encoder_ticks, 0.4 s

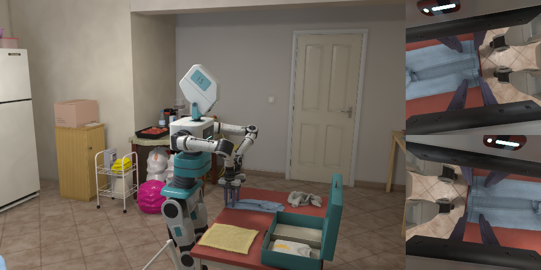R joints 94 20 -127 120 73 -54 14, 308 -67 17, 0 6 -100, 100 -1 0, 34. L joints 86 19 -118 117 71 -62 13, 309 37 16, 1 -7 -100, -100 1 -1, 34. Torso joints 387. Base. Camera 860 -2086 895, -33 92 -21, 94 34 0
3118,2272,604,3410,2880,1433,2212,34,3024,2266,709,3376,2851,1340,2191,34,387,0,0,2048

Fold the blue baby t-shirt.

3115,2271,604,3399,2887,1436,2200,20,3023,2263,708,3365,2857,1339,2182,20,386,0,0,2048
